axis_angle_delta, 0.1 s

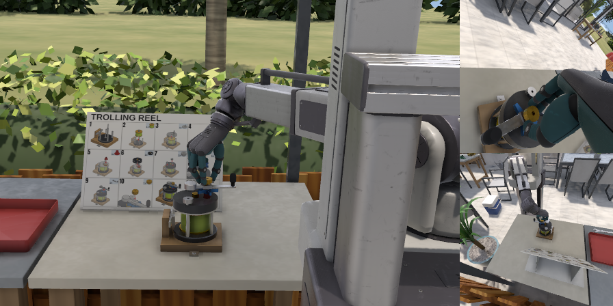R 525 411 175, 2 1 -100, -70 71 -1, 22, tips 15 27 122, 23 64 123, 6 64 123, -9 32 78, -18 32 70. Base. Camera -727 331 621, 96 2 -29, 3 -100 3

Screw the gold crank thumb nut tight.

position: -0.1 0.0 0.0; rotation: 0.00 0.03 -1.00 20.0; gripper: 0.2; thumb: 0.3 2.2 -0.9; index: -0.1 -1.0 -0.3; middle: 0.0 -1.0 -0.5; ring: 0.0 -0.1 -0.4; little: 0.2 -0.1 -0.4
base: 0.0 0.0 0.0
